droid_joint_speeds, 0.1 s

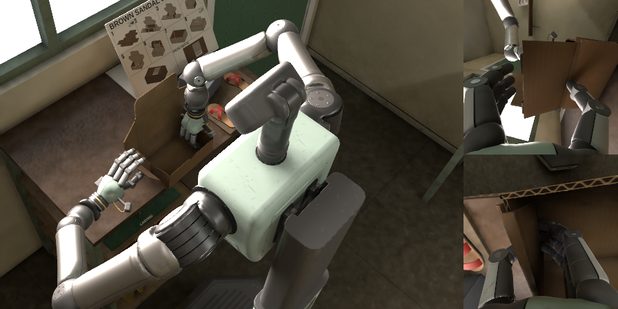R joints 81 41 -107 102 -69 -11 61, 475 -216 860, -1 0 -100, 2 100 -1, 4, tips 0 -18 144, 23 2 146, 0 4 145, -23 5 145. L joints 30 44 -63 85 -23 59 32, 468 43 978, -1 -98 18, 0 -18 -98, 88, tips 0 54 145, 23 -52 146, 0 -52 146, -23 -52 147. Torso joints 815. Base. Camera -274 608 2348, 34 -47 -81, -74 -67 8

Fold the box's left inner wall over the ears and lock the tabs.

[-0.01, -0.03, 0.00, 0.01, 0.00, -0.02, 0.04, 1.00, 0.000, 0.000, 0.000, 0.000, 0.000, 0.000, 0.000, 0.000, 0.000, 0.000, 0.000, 0.000, 0.00, 0.01, 0.01, 0.00, 0.01, 0.04, -0.02, 0.31, 0.000, -0.018, -0.003, 0.000, 0.015, -0.006, 0.000, 0.026, -0.005, 0.000, 0.022, -0.001, 0.000, 0.000, 0.000, 0.00]
